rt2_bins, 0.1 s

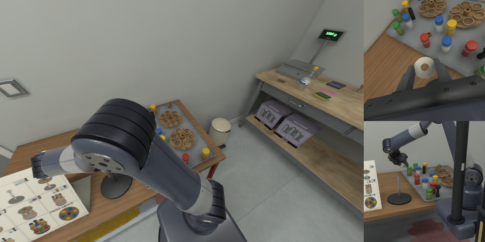R 440 276 213, 51 -50 -70, -70 -72 0, 44. Base. Camera 13 119 708, 63 -32 -71, -45 -89 0

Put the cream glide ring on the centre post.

0 115 139 131 128 128 142 173 128 128 128
